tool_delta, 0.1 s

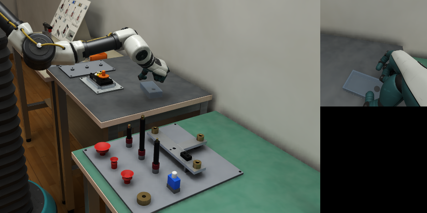R -7 509 1284, -19 87 46, 92 0 39, 32, tips 16 15 108, 16 79 108, 6 43 74, -10 40 66, -22 39 60. Base. Camera 567, 2 44 90, 100 -5 0

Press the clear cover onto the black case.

R497502503499499502501t500500500m500500500r500500500l500500500 B500500500
